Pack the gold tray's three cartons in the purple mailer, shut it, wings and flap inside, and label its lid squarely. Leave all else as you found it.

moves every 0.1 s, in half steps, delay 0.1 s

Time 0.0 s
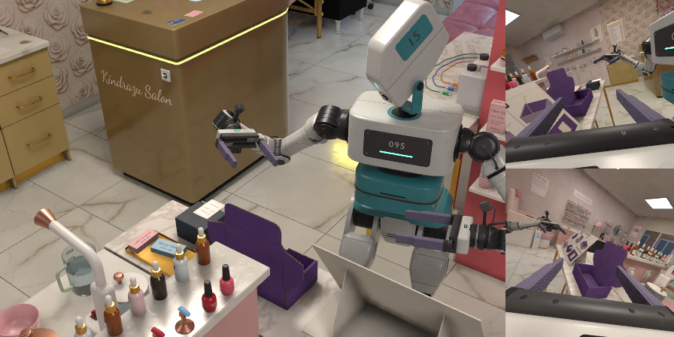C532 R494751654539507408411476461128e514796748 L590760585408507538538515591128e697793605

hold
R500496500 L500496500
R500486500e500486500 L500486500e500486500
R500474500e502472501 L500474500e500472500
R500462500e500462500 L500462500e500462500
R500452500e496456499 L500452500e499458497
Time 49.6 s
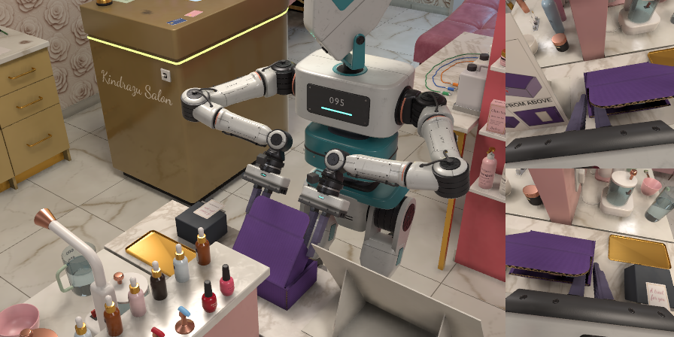C532 R488777610463580453421499561016e449712681 L526777580463580453422501563016e614714572

R522474540491502507500 L536476530491500507500e513494500
R497482544504502495500 L545482506506498494500e537480498
R472490541519500483500 L549486482519500482500e558468500
R456492522523486483500 L538480478515512476500
R450490497517472487500 L524470485503528475500
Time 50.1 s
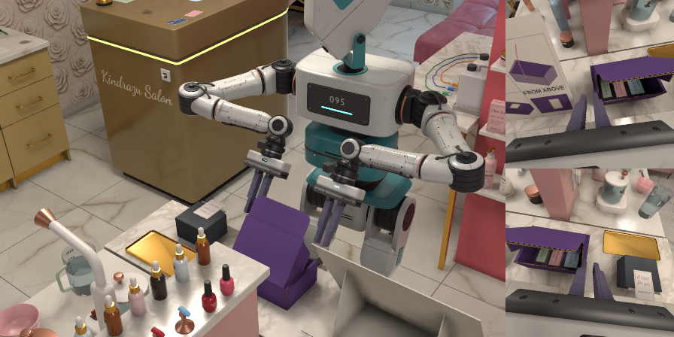C532 R487772621466583455420500560016e447710686 L537772582466583456423502564016e622710571

R448490473511456493500 L512460491489540477500
R447492453505444498495 L503454492480548478500
R449498441503440499500 L498452495477552477500
R455506437502438501492 L495450496475552476500e501456504
R457510436502438501500 L492448499472552477500e495454507
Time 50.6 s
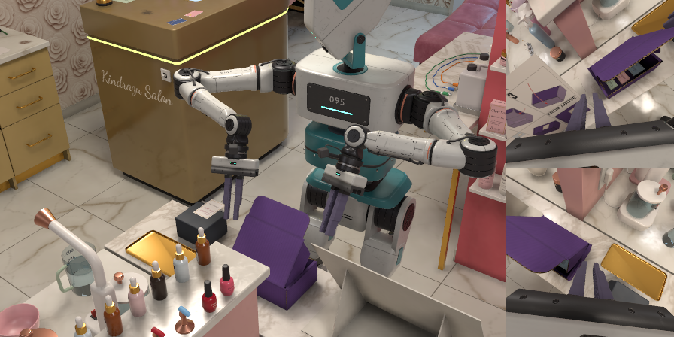C532 R473771610491588453402500518016e441707706 L539760580467584458458527587016e628700572

R460512434504438501486 L489448500472552477500
R464514434504440501500 L485448501473550475500
R473516435504440501500e514510437 L480448503472548477509
R493522436502444501500e522514423 L469454514471544479500
R519526437501448503500 L456466529473540482526
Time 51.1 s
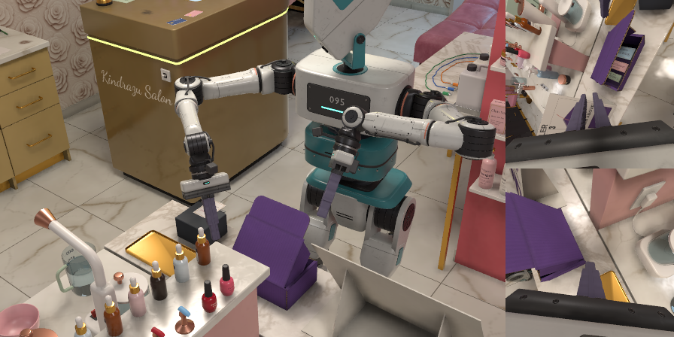C532 R464774593517590459407501463000e443709697 L535745581463580452509554584016e625689574

R548532439499452502500 L437480545473534486500
R567534437499456502500 L421490559474530489538
R572536441499462502500 L420496562476526491500e383472528
R566532447497466501500 L428498557479522493504e398476535
R547522464497476501500 L446500542485516495500
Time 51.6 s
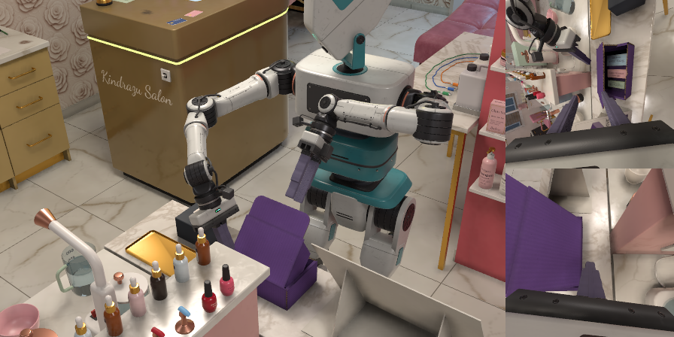C532 R479783576532590470430501428000e454715673 L517742595457572445538569561062e600680579

R527512478499486502500 L467500526491510497500
R510504489499494502500 L485498512
R503502497
hold
R500500500500500500500
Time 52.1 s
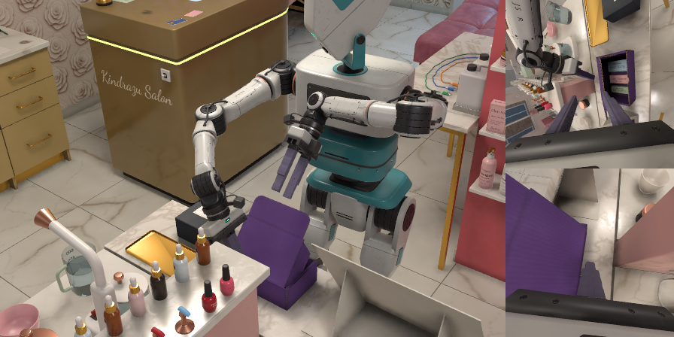C532 R484786572534590473438500422000e461718665 L510741600456569443543572554062e589678583

hold
hold
hold
R506510502 L499504497499500502500
R514522503 L498508495497500503500
R516528504 L496510494497500503500
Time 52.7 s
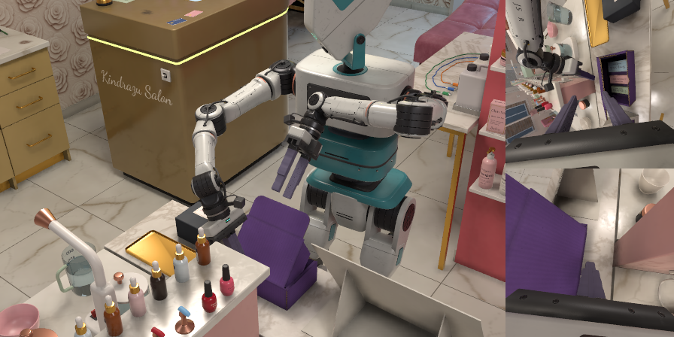C532 R485786572534590473438500422000e461718665 L510742599455569443543572554062e590679583

R512528502 L496510494497500503500
R507528505 L496510494497500503500
R505524504 L496510494
R501512503 L497510497497500501500
L498512499
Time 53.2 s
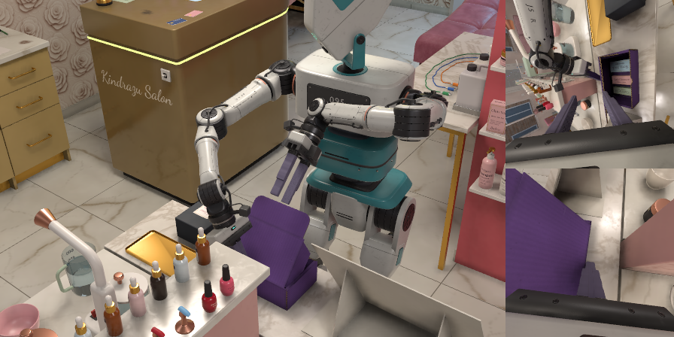C532 R488794573534590473438500422000e462722665 L509745598454566441541575552062e589680583

L500516500
L502520501501500498500
R500502500 L502526501
L503532503501500498500
L503534503
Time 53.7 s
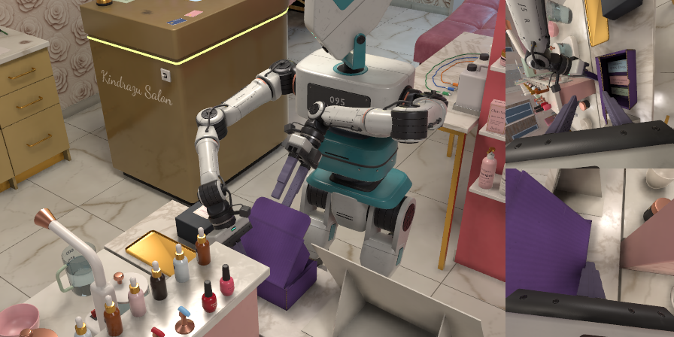C532 R488794573534590472438499422000e461722665 L510748599454566441541575552062e587682583

L504534501502500501500
L502534501502500501500
L501534498500500500500
L499534497500500500500
L500532500500500500500
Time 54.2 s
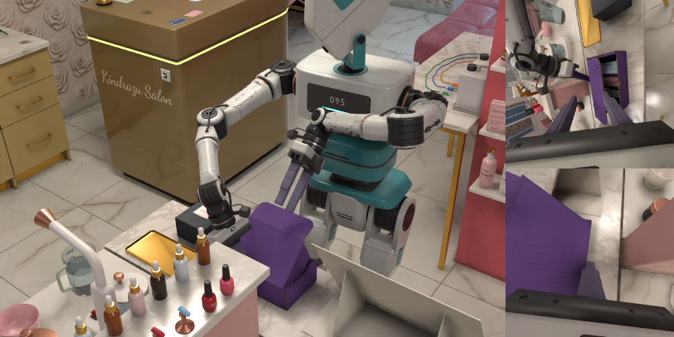C532 R487794572534590472437499422000e461722665 L512755602455569443543573554062e585686582

L500530500500500500500
L500530500500500500500
L500530500
L500530500
L499530497
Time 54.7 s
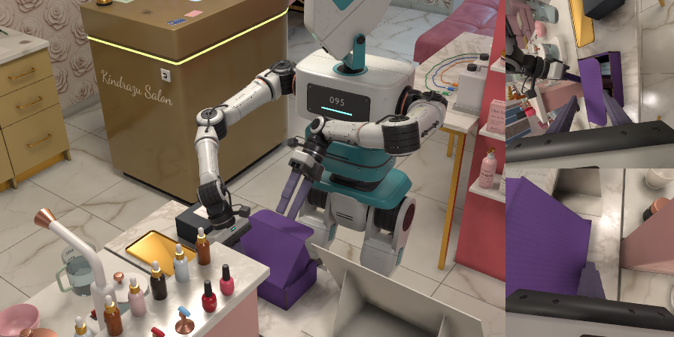C532 R487794572534590472438500422000e461722665 L513762603456570444544572554062e583690582

L497528497
L496528494e494510500
L495528492e493510502
L493528491
L493526489503500499500
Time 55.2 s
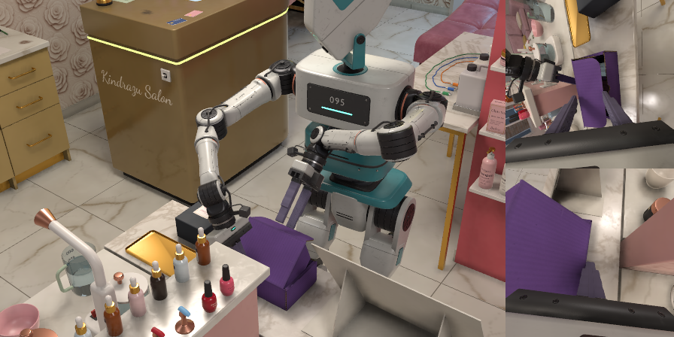C532 R487794573534590472438500422000e461722665 L512770602455570444543572554062e581694582

L490524486503500497500
L487520483503500497500
L485520482506500496500
L482526474509498493500
L481530470512498491500
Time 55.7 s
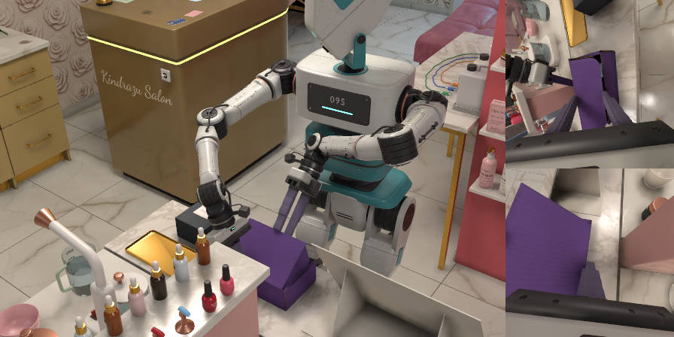C532 R486794572533590471437498422000e462722665 L511775600456572446545569556061e581696582

L479534465514498490500
L477536464517498489500
L474538459518496485500
L475538457521496482500
L479534463525496479500
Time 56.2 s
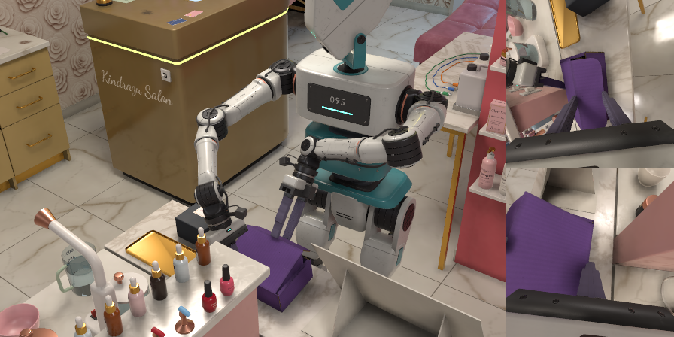C532 R484794571531590470436496423000e462722665 L509779598463581455551558563062e584697580

L492514487523500483500
L493508489515500488500
L496508492508498496500
hold
L496510492500498500500
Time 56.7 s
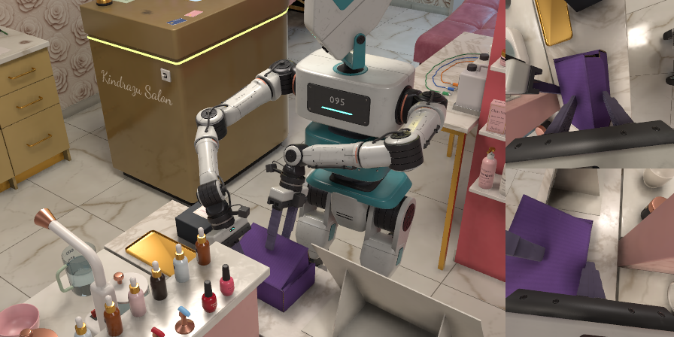C532 R486794572533590471437498422000e461722665 L506783595476592470558539572063e585699579

hold
hold
L503504499
L508498503
L508490503497500501500
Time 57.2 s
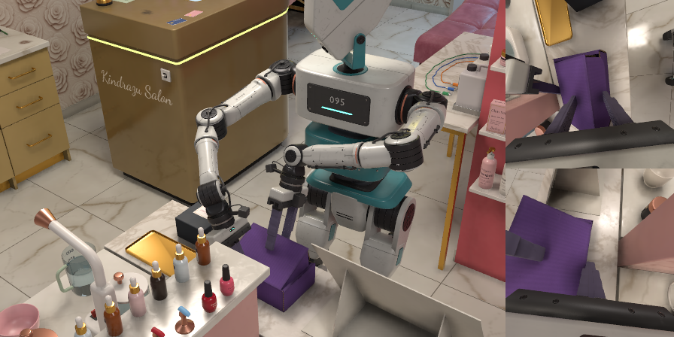C532 R486794572533590472437499422000e461722665 L507783595476592470558539572063e585699579

L502480501
L496476499497498503500
L497480497
hold
hold
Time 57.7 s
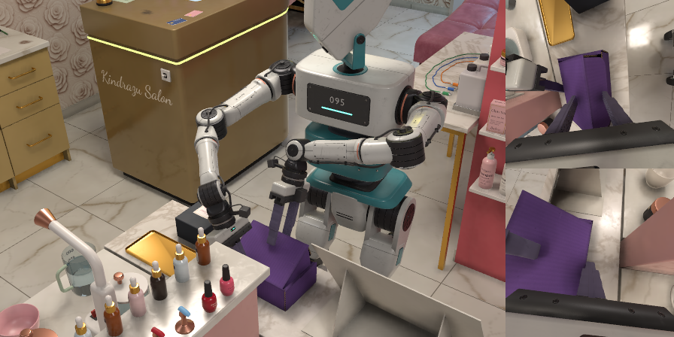C532 R487794573534590472438500422000e461722665 L507779596475592468557540572062e586697579

hold
R500500500500500500500 L500500500500500500500
hold
hold
hold
hold
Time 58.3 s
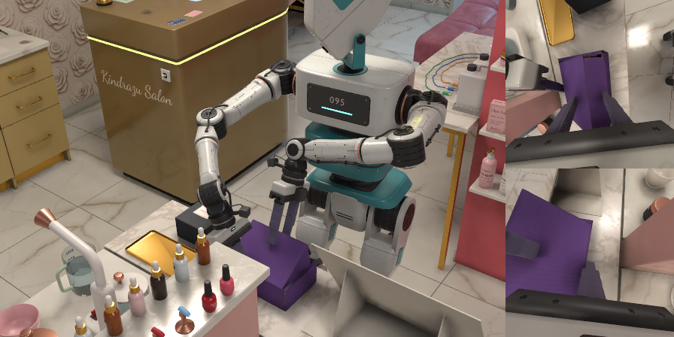C532 R487794573534590472438499422000e461722665 L508779596475592469557540572062e586697579

L498494495497500501500
L495486492495500502500
L491484488
L490486488495500502500
L486492484494500504500
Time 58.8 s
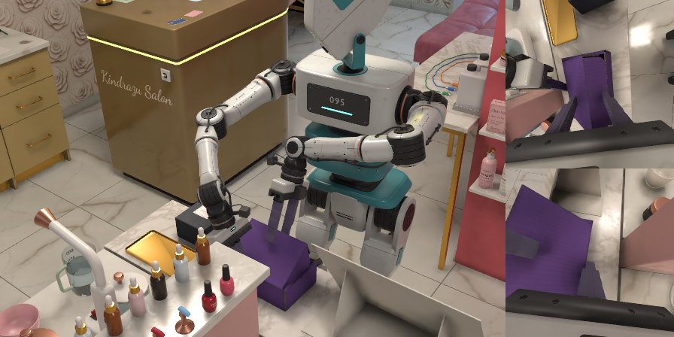C532 R487794572534590472437499422000e461722665 L507776594474591467557541571062e586696579

L486498484
L491500488
L496500494
hold
hold
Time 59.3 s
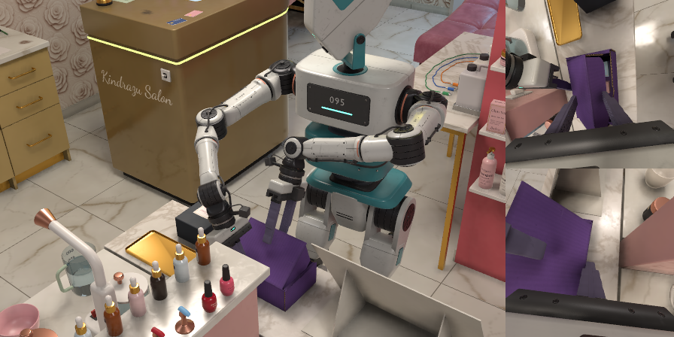C532 R487794572534590472437499422000e461722665 L505776592473590466556543570062e586695580

hold
L500510500
L502520501500500500500
L503528503503500499500
L503528503503498497500
L503526503503498497500
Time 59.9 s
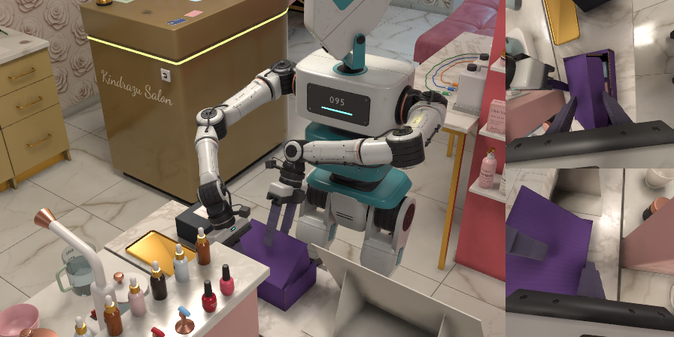C532 R487794572534590472437499422000e461722665 L505779593474591467556542571062e586697579

L502522505503500497500
L501514503
hold
hold
hold
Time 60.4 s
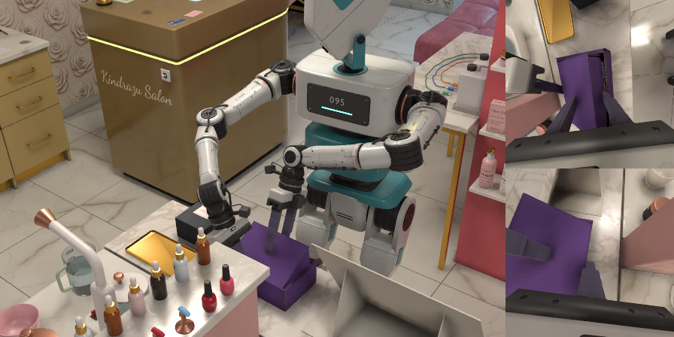C532 R487794572534590472437499422000e461722665 L506783594476592469557540572062e585700579

R483490505 L502508501503502499500
R465480509500502500500 L506510502505504498510
R449468518499508497500 L509510505508504495500
R443460528497512497500 L510508508512502490516
R435452544494516494500 L511508510513500488500
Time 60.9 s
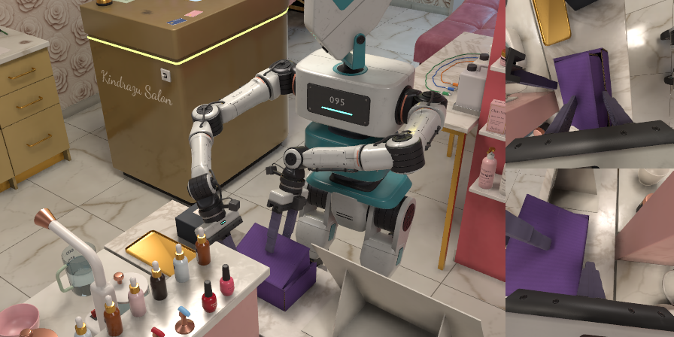C532 R479789576533590470434499424000e458720669 L507785594477594473560535572069e586700579

R433446561491520490500 L507506509512500490500
R435446568491522488500 L507510511512500490500
R439448567492524487500 L505512510512500491500
R449458571494526481500 L504516508508500495500
R461470577497528473510 L504516506
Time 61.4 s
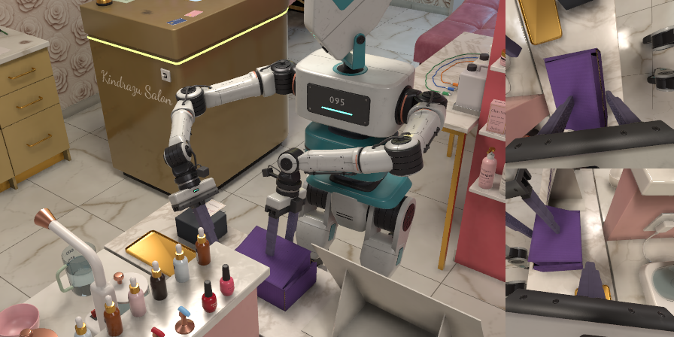C532 R462775592534583456420501440000e444716694 L508786596485597483562523575079e585702579

R474484582502532467508 L502516505
R485492584504536461510 L502516505
R493500585503538456500 L502516505
R498504587504538453507 L503514503
R500506589505540451500 L503516503
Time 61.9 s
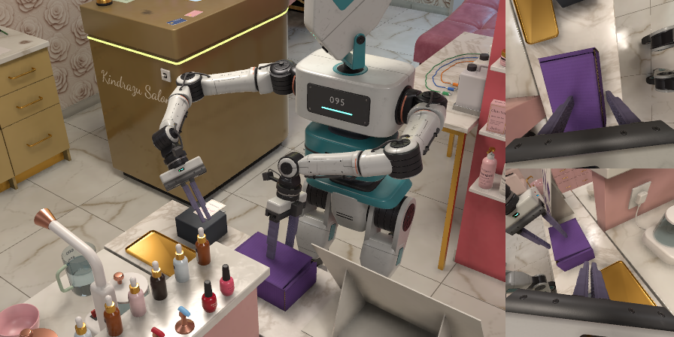C532 R457772615544570443410531469006e441717724 L509790596486597483562522575079e585704579

R498506589505540451505 L501516503
R498508589505538451500 L501516503
R498506587505538451504 L501514503
R497506586505540451500
R494506587505540451504 L501506503
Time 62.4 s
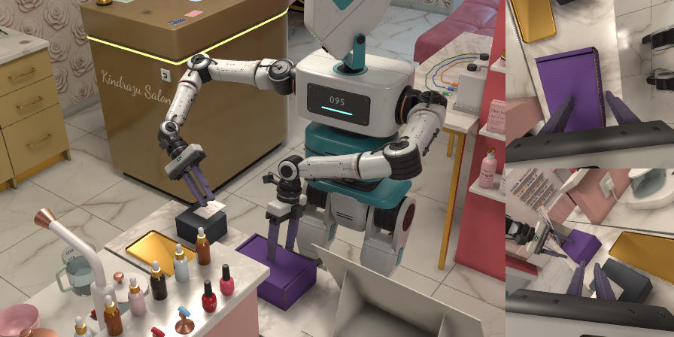C532 R457773640547551428429570503021e449713751 L509792596485597483562523575079e585705579

R492506586505540451500 L501492503
R494508587505538451504e537466552 L501472503
R495508585504538453500 L500450500
R493510578503536456500 L494442498504502499468
R495522560504528465500 L471450485517504506500
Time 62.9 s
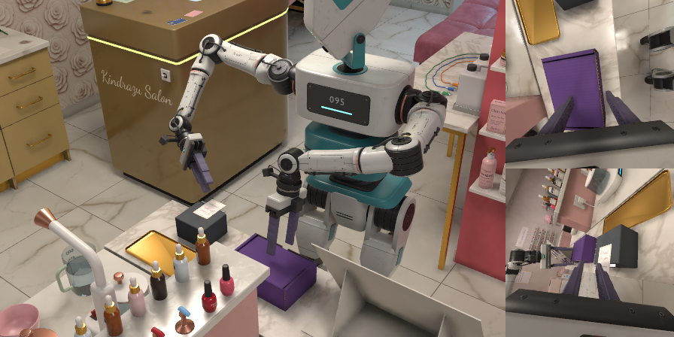C532 R455776663536535414472593526029e460702768 L509785597486598484562522575078e585702579

R496532535502518477500 L448462468531504513460
R500544511500508487500 L435468457540504519460
R503550499 L432470458541504521460
R502544494 L448478468532504518460
R502534494502500501500 L465486479519504513462
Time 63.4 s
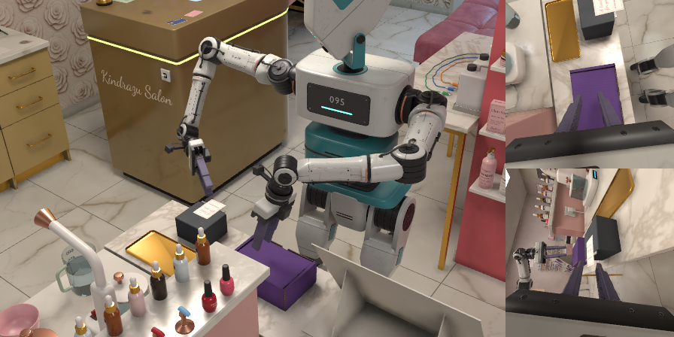C532 R455786670531530410490595528029e459703767 L494775588473595515563506577038e588706577

R501520496 L482494491508502507500
R500508500 L494498498
hold
hold
hold
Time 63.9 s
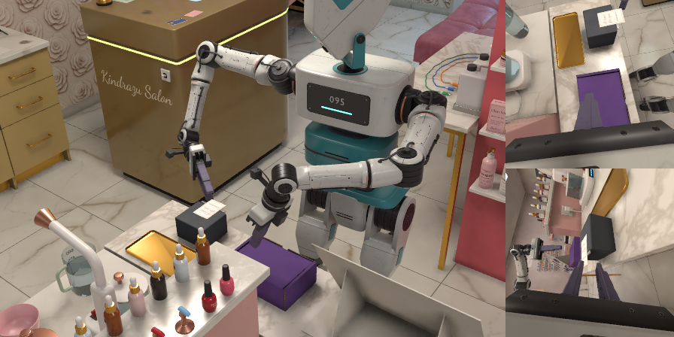C532 R455789669531531410490595529029e457706765 L491773586469593521564504577000e587709578

R504500489500500500497
R509500476500500500494
R512498468
R512498468500500500495
R511500470
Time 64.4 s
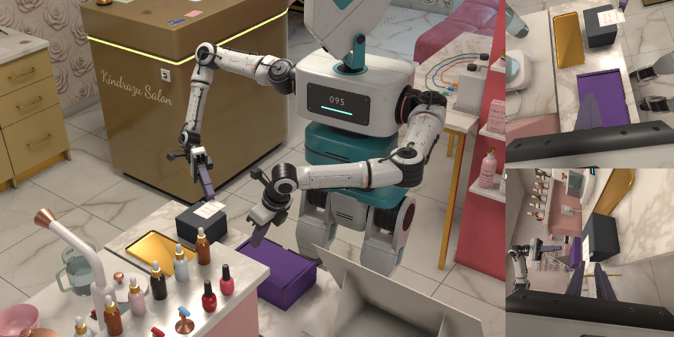C532 R457789664531531410490595529020e456707763 L491773586469593521564504577000e587709578

R509500476
R505500485
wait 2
R499500502500500500480
hold
R500500500
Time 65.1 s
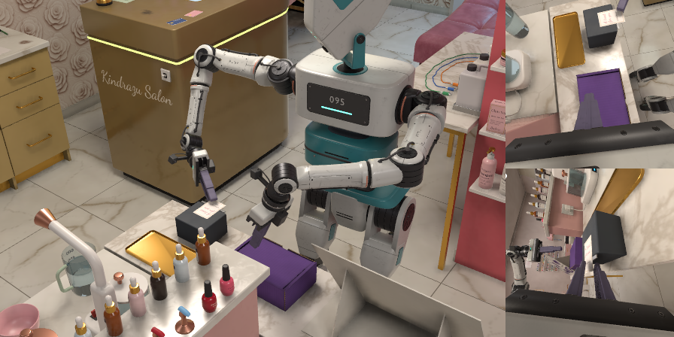C532 R459789659531531410490595529020e455708762 L491773586469593521564504577000e587709578

hold
hold
hold
hold
hold
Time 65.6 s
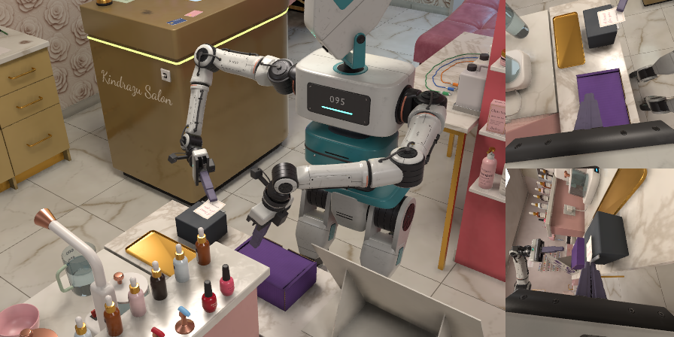C532 R459788659531529410490596527000e455708762 L491773586469593521564504577000e587709578

R499496502
R499480502
R500464500
R502456494
R511452481
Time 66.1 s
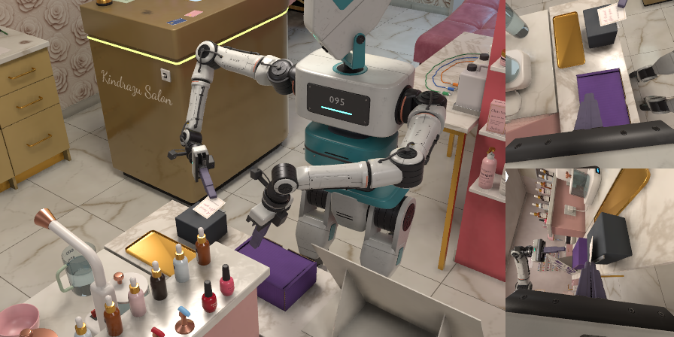C532 R459784659531531410490595529000e457706765 L491773586469593521564504577000e587709578

R523452461
R543468441
R559488426
R566500418
R567502416
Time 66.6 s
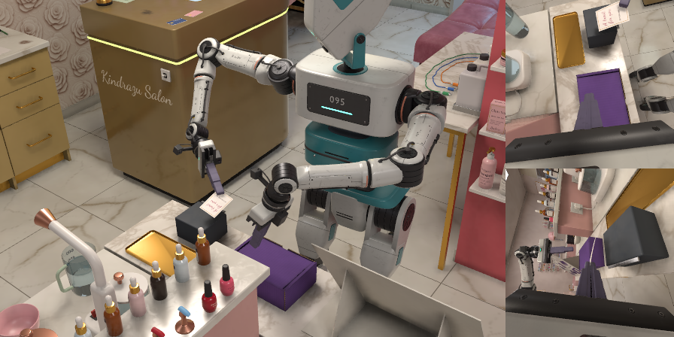C532 R467774647531531410489595529000e457705764 L491773586469593521564504577000e587709578

R567500416
R563502421
R545502446
R522502474
R512500485
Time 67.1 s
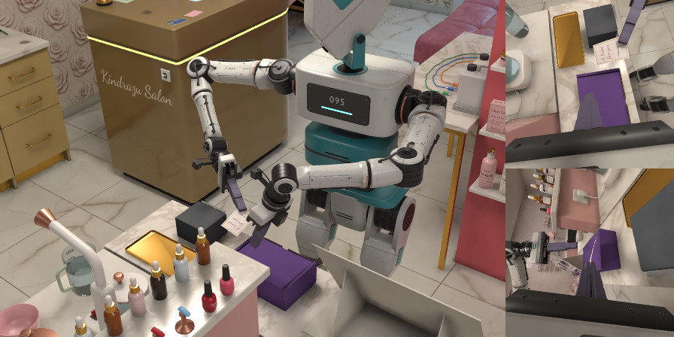C532 R483775627531531410490595529000e449716750 L491773586469593521564504577000e587709578

R512500485
R512502485
R510500484
R512500485
R514500484
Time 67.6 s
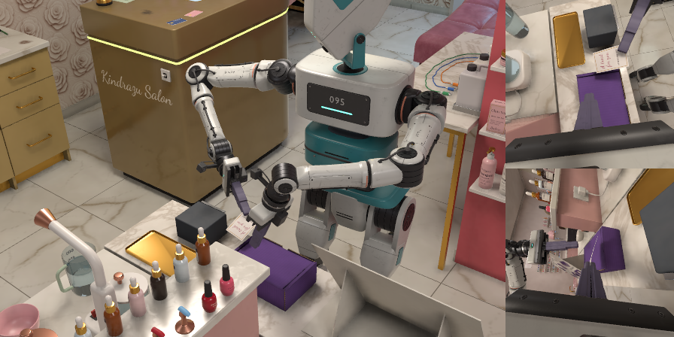C532 R487775622531531410490595529000e448720747 L491773586469593521564504577000e587709578

R519500482500498500500e510542495
R517500483e519558505
R516500480e530578511
R525502466e541602498
R531504450e545612476
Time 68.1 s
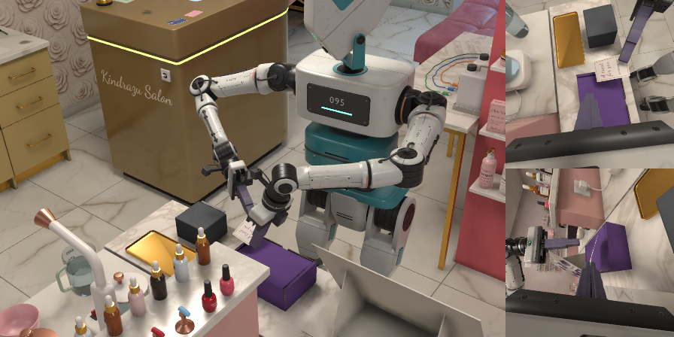C532 R492775617532531411489595529000e452734747 L491773586469593521564504577000e587710578

R529506443500504500500e542598460
R526512446e536576453
R521514454
R516514463
R508508477 L500500500
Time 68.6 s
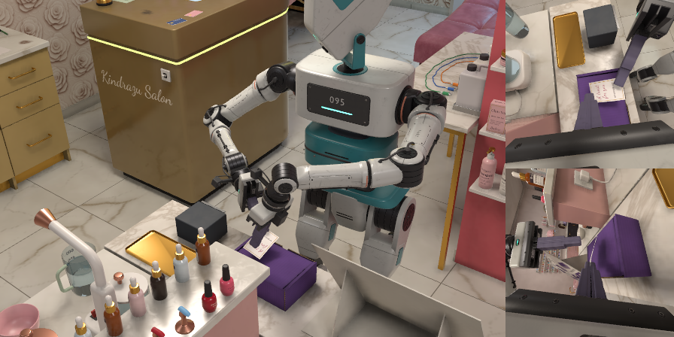C532 R499778603531531410490595529000e461757737 L491773586469593521564504577000e587710578

R503504491
hold
hold
hold
R500508500 L500514500
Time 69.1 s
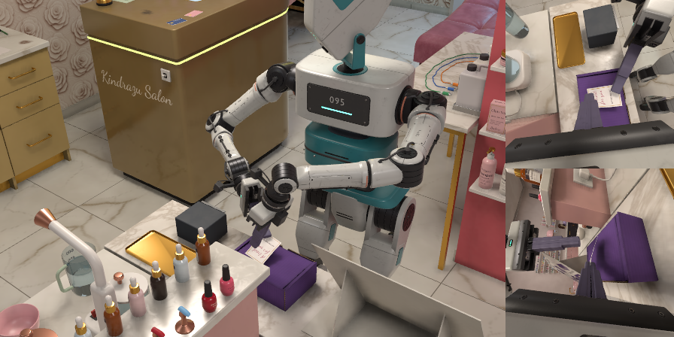C532 R500779600531531410490595529000e463760734 L491773586469593521564504577000e587710578

R501518498 L501530503500498500500
R499524496 L501538503
R499524496500502500500 L501538503
R499522496 L501534503
R499520496 L502532501
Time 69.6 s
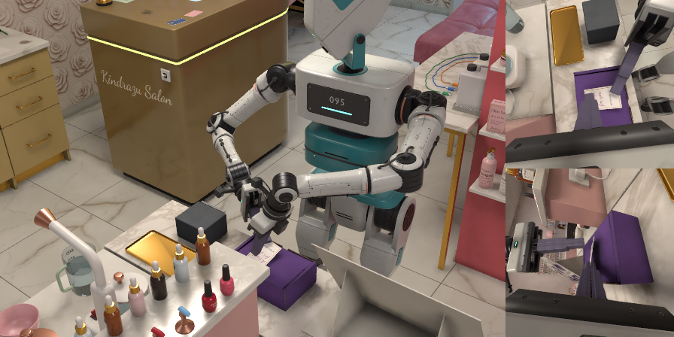C532 R500784599530531410490595529000e464761734 L491782587469593521563504577000e587713578

R501512498 L501528498
L500526500
L499522502
L500520500
L500516500
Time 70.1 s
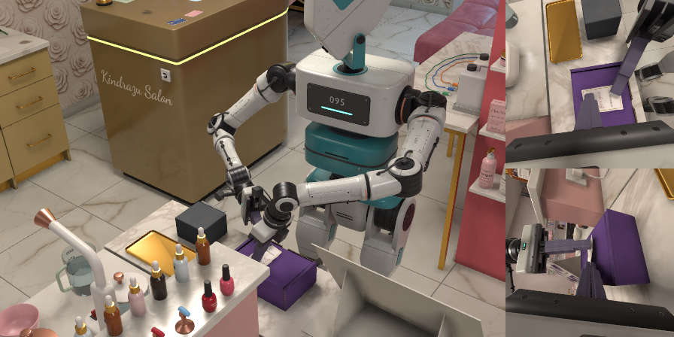C532 R500786599530531410490595529000e464761733 L491788587469593521563504577000e587717578

hold
hold
R500494500500500500512
R500488500500500500516
hold
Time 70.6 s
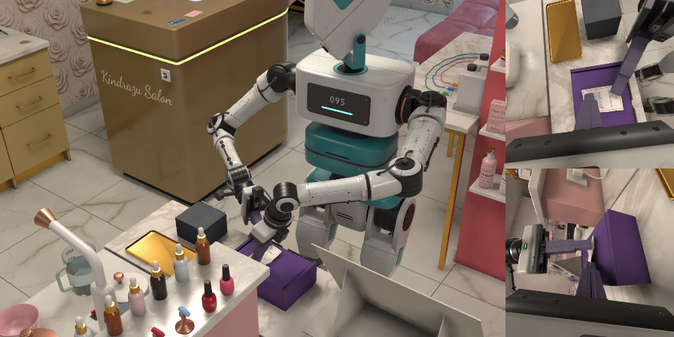C532 R500785599530531410490595529000e464761733 L491788587468593521563504577000e587717578

R499494502
hold
R497500503
R495500515
R490500528
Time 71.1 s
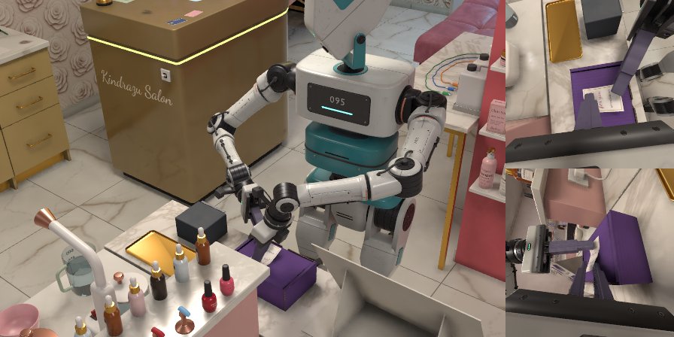C532 R500784599530531410490595529016e464761733 L491788587469593521563504577000e587717579

R484498539
R482496544502500501507
R480484548506500502500
R478470549509500503519e481448542 L500510500
R474456548515500505500e474436535 L500498500
